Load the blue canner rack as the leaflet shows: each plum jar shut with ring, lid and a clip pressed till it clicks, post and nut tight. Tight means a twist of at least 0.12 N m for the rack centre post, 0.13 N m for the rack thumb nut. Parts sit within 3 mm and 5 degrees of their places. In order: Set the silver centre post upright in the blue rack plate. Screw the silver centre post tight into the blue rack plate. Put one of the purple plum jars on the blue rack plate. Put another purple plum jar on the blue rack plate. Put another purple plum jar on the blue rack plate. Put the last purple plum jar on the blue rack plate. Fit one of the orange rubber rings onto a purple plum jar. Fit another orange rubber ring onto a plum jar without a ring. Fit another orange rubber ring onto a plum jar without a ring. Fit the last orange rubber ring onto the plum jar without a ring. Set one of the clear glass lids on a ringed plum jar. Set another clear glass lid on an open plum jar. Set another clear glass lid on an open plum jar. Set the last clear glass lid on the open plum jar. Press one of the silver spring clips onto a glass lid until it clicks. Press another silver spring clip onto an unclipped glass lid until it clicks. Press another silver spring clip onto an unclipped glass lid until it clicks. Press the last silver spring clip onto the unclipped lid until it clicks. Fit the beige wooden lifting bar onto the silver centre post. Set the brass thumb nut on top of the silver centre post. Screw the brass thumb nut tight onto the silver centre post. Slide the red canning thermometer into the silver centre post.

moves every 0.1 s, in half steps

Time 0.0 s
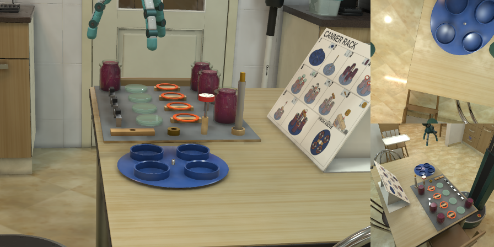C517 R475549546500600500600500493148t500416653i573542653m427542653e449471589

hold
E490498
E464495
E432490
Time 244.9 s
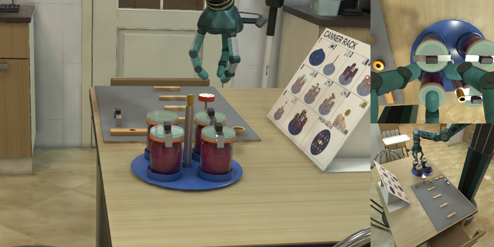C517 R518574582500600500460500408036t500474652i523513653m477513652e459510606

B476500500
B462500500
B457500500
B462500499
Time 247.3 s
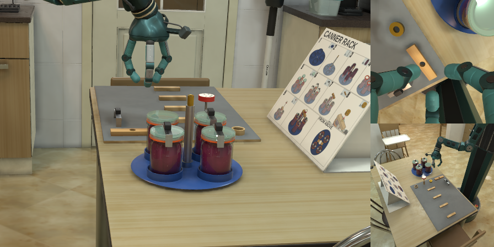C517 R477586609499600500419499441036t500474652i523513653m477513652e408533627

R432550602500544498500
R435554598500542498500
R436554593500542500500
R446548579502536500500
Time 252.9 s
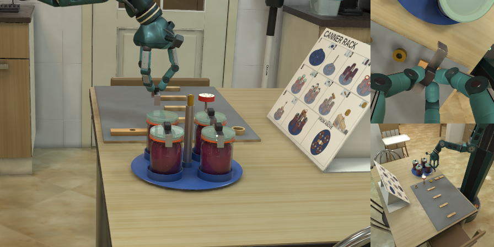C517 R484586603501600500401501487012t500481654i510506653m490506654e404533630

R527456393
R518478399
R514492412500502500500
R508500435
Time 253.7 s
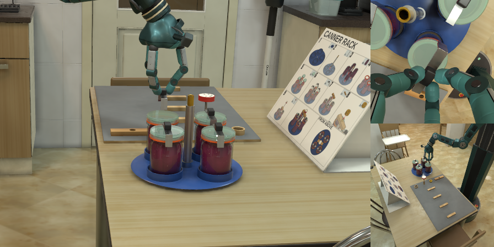C517 R488582579500600500401500489012t500481654i510506653m490506654e417529617

hold
hold
R504514501
R506530501502500500500
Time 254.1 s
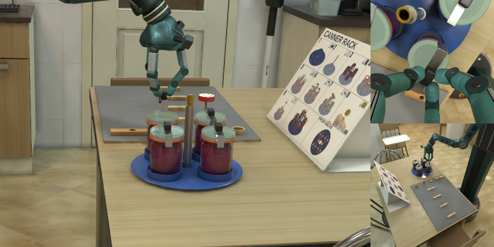C517 R488584579500600500401500489012t500481654i510506653m490506654e418529617

R504532501
R500526500
R500522500
R500522500
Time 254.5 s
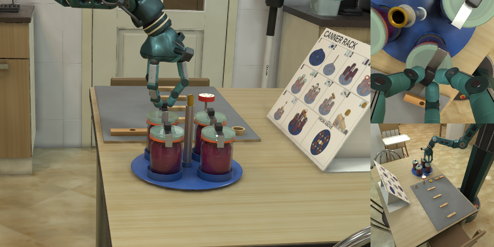C517 R488590579500600500401500489012t500481654i510506653m490506654e418528616

R500518500
R500514500
R500512500
R500510500
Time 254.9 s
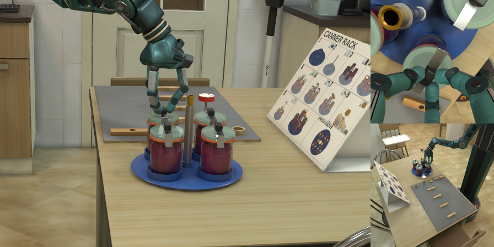C517 R488593579500600500401500489012t500481654i510506653m490506654e418528616

R500508500
R500510500
R500512502
R500514502t500504498
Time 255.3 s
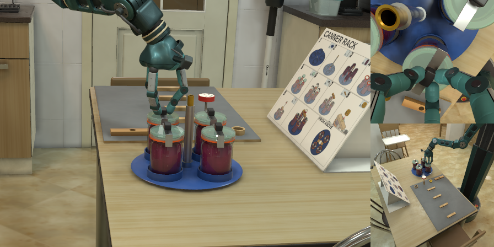C517 R488594579501600500401501489012t500481654i510506653m490506654e418528616

Rt500507497
Rt500510495
R502504502t500514494i492495496m506496497
R502496502t500515493
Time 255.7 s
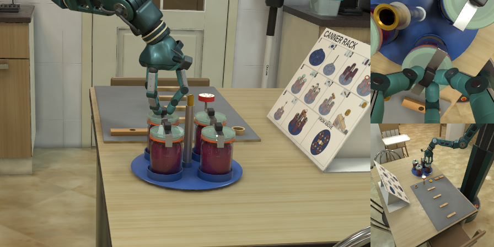C517 R488594579500600500401500490011t500480653i509505652m490506653e418528616

R502488502i493495496m505497498
R500480500
R500480500
hold
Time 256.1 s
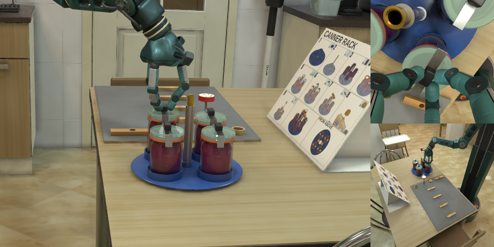C517 R488592579500600500401500489012t500480653i509505653m490506654e418529616

hold
hold
R500502498
R498508498
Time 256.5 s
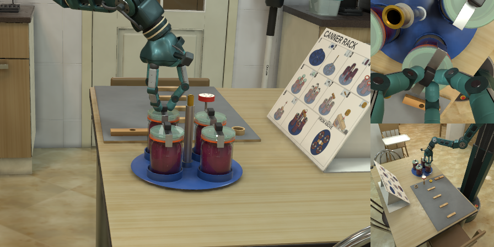C517 R488592579500600500401500489012t500480653i509505653m490506654e418528616

R498508500
R498506500
hold
R500496500
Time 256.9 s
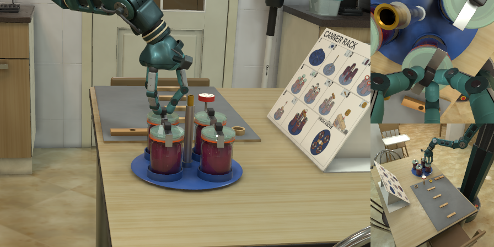C517 R488594579500600500401500489012t500480653i509505653m490506654e418528616

hold
hold
hold
R498498500t500502500i496498498m503498499
R498498500500502500500t500501500i499500500m501500500
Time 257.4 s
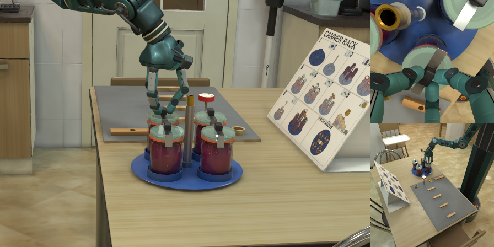C517 R488594579500600500401500490012t500479654i509505653m490506654e418528616

Rt500499500i501501500m499501500
R500494502500498500500t500499499i502501500m498501500
R500480502500496500500t500499499i502501500m498501500
R499468504500496500500t500498499i503501499m497502499
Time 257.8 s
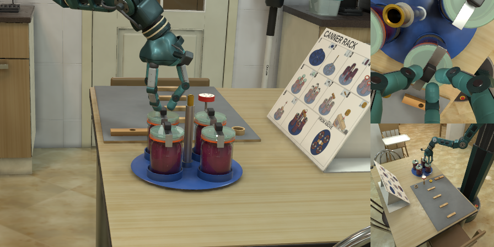C517 R488590579500600500401500488017t500477654i511507653m488507654e418528616

R496468509500490500500t500493499i510506499m490506498
R493474516500482500500t500489499i514508500m486508499
R490486520500472502500t500486499i517510500m483510499
R487496527500464502500t500491500m488507500
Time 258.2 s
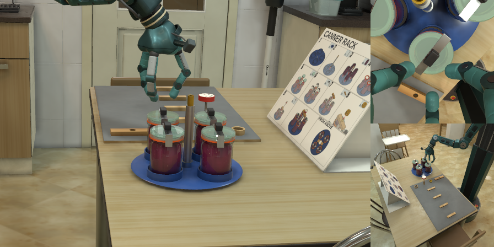C517 R486586583500600500404500473047t500464652i526515652m474515653e417529617

R484502534502456500500t500497500i507504500
R481506540502450500500t500502500
R479510542500446500500t500502500
R480514544500442500500
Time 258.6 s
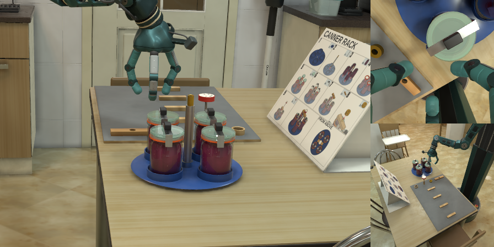C517 R482588591500600500421500439054t500464653i530517652m469518653e415530619

R479518542502442500500
R479522542502444502500
R480530544500444502500
R480538544500442500500
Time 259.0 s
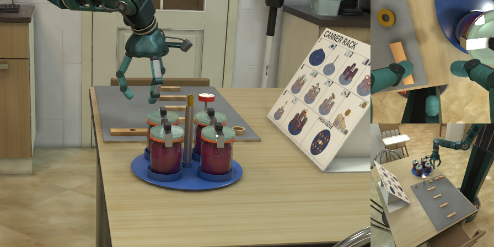C517 R478593601500600500454500411054t500465653i530517652m469518653e415530621

R477544543500442500500
R477544543500444500500
R479544542502446502500
R483540538502450502500
